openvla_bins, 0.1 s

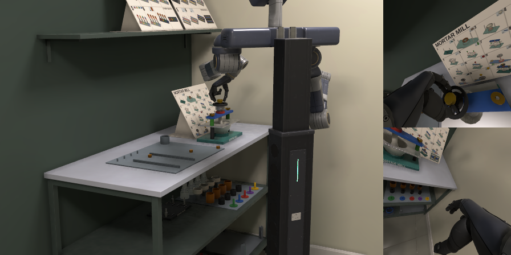R 619 -74 2791, 1 98 20, -37 -18 91, 84, tips 15 -3 124, 23 96 125, 7 96 125, -10 40 66, -22 39 60. L 154 -156 2856, 1 98 20, 99 1 -11, 37, tips 15 -21 124, 24 -72 125, 7 -73 125, -10 -40 66, -21 -39 60. Base. Camera 644, -1 -98 -20

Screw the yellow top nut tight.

128 128 128 128 128 128 223 128 128 128 128 128 128 128 128 128 128 128 128 128 128 128 128 128 128 128 128 128 83 128 124 128 128 132 128 128 132 128 128 128 128 128 128 128 128 128 128
